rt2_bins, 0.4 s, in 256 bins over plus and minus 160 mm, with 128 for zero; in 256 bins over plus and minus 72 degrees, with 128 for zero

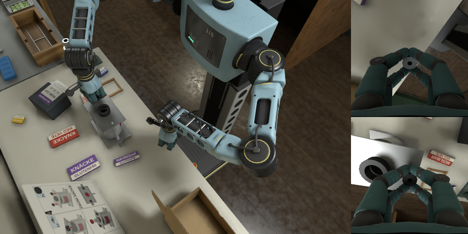R 506 -146 1012, 0 0 -100, 23 -97 0, 0, tips 19 -5 131, 19 7 131, -19 7 131, -19 -6 130. L 354 138 916, 0 0 -100, -88 -48 0, 0, tips 19 5 131, 19 -7 131, -19 -5 131, -19 8 131. Base. Camera 611 480 1839, -32 -39 -86, -81 59 3

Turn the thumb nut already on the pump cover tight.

0 128 128 128 128 128 43 255 128 128 128 128 128 128 128 128 128 128 128 128 128 128 128 128 128 128 255 128 128 128 128 128 128 128 128 128 128 128 128 128 128 128
